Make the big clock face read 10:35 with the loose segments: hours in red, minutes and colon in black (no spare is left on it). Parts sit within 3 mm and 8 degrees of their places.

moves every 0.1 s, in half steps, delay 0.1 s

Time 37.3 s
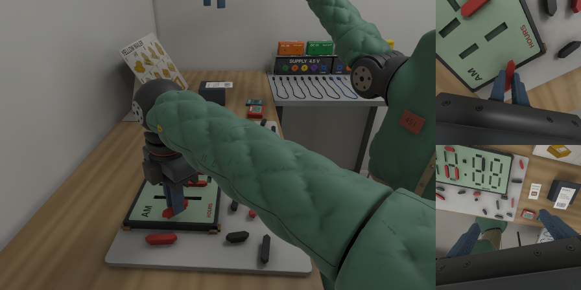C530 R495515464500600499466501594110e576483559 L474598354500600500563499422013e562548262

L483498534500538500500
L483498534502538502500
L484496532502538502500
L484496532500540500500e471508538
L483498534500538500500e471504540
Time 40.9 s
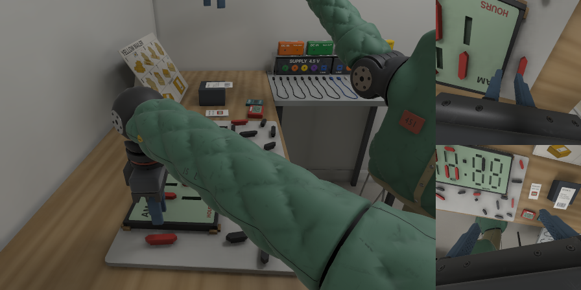C530 R495515464500600499466501594110e576483559 L467600347500600500501500400024e560552263

L506522472500496500500e506520490
Le498510502
hold
hold
L502510498500498500500
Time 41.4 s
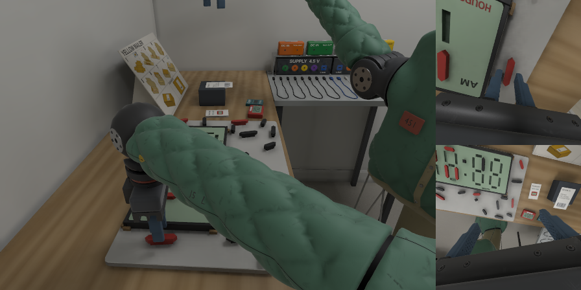C530 R495515464500600499466501594110e576483559 L468604342500600500504500400024e563553259

L502522498
L502522498500498500500
L502508498500498500476
L502500500500500500500
L504498500
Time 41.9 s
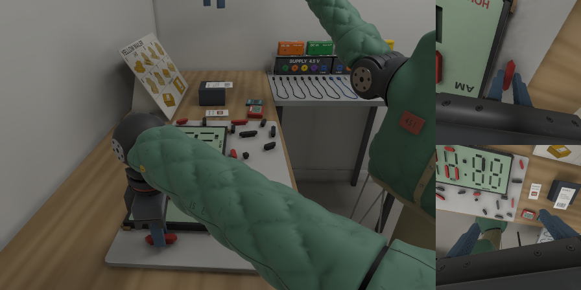C530 R495515464500600499466501594110e576483559 L468608342500600500505500400013e563555259

hold
L502498498
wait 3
L502478498
L504458502
L514446522500504502500
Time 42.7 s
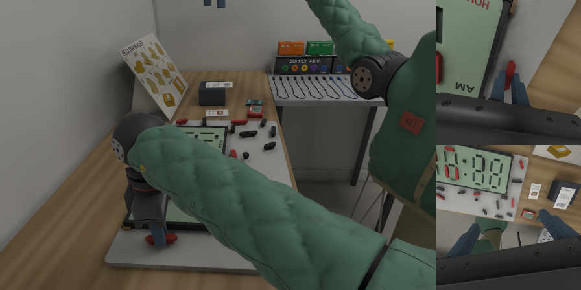C530 R495515464500600499466501594110e576483559 L468607342501600500505500400013e563555259

L523452546500506500500
L531470566500508500500e478486528
L537488579500510500500e474494532
L539496581500510500500e471500536
L539500581500510500500e471506536
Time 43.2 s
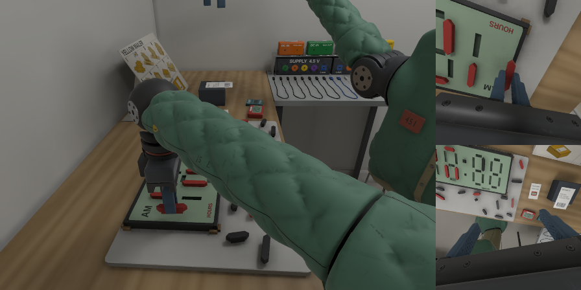C530 R495515464500600499466501594110e576482559 L473598355500600499499499400013e560550263

L533506567500508500500e473508534
L525512548502508500500e482512522
L516512524
hold
hold
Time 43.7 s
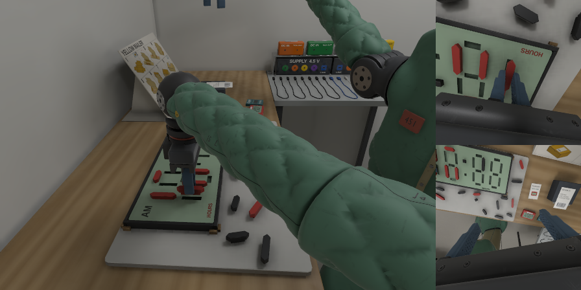C530 R495515464500600499466501594110e576482559 L480601370500600500492500400013e556551269

hold
L502506500
L502516500
L502518498
L502514498
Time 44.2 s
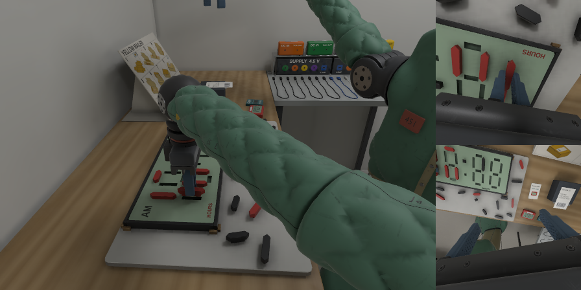C530 R495515464500600499466501594110e576482559 L480603370500600500492500400013e556552269

L502510498
L502508500
L502504500
hold
hold
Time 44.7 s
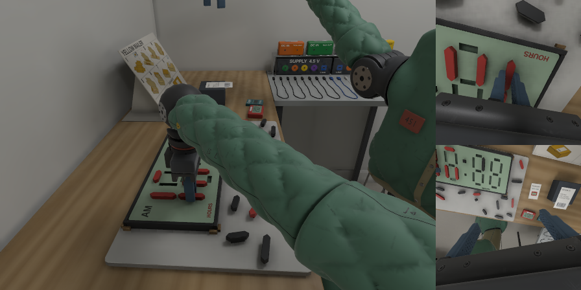C530 R495515464500600499466501594110e576482559 L480606370500600500492500400013e556554269

L502498498500500500511
hold
hold
hold
L502488500
L502474500
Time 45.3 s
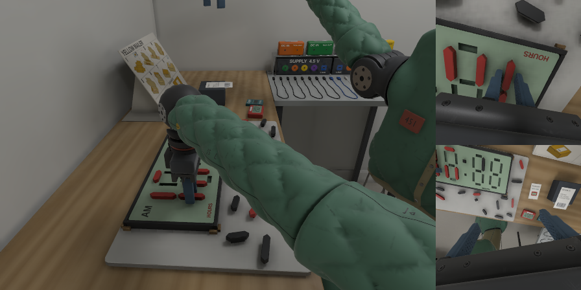C530 R495515464500600499466501594110e576482559 L480606370500600500492500400024e556554269

L514466486500496500500
L533468464500490500500e524486470
L553476441500486500500
L567486427500484500500
L573494421500484500500
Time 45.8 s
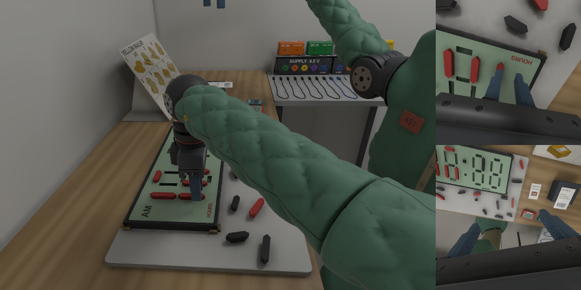C530 R495515464500600499466501594110e576483559 L486600364500600500498500400024e561550262

L575498419500484500500e569508429
L567508425500484500500e567506437
L553522441500484498500
L537528461500488498500
hold
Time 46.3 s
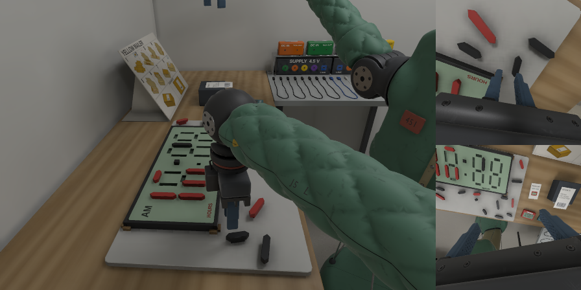C530 R496515464500600499466501594110e576483559 L503602345500600500513500401024e579552244

L504502496
hold
hold
hold
L504510500
